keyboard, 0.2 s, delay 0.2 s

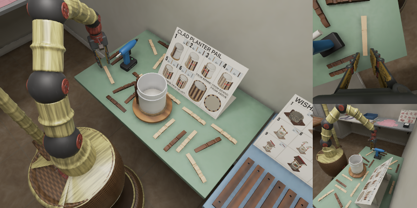R -302 940 917, 3 100 -5, -89 0 -45, 36. Base. Camera 1001, 0 83 55, 100 0 0

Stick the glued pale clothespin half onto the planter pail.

> r1 s1
